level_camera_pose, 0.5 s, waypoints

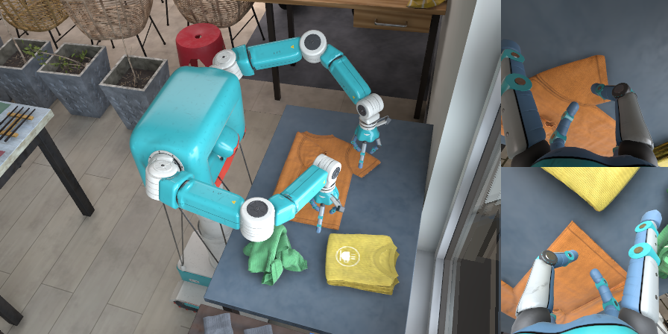R 100 1295 949, -2 100 1, -94 -2 33, 30, tips 0 -22 123, 92 0 112, 0 22 123, -95 0 110. L 277 1300 1214, -1 100 -1, 94 1 -34, 30, tips 0 22 123, 96 0 108, 0 -22 123, -95 0 110. Base. Camera 1369, -9 74 67, 99 12 0
R525824487498600501406498533030t500500500i500500500m500500500r500500500 L569825553499600499594501466030t500500500i500500500m500500500r500500500 B500500500

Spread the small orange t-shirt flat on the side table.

R529826486500600500405500533030i503500497r498500498 L573826552500600499594500466030i499500501r498500498
